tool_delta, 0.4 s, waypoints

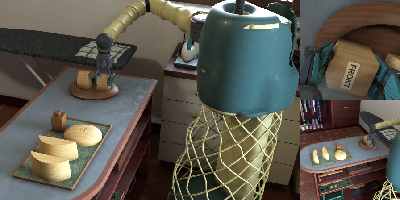R -199 1045 2016, -1 100 0, -97 -1 25, 66. Base. Camera 1917, 3 50 87, 100 -5 0

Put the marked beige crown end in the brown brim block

R500500500500500500490 B500500500
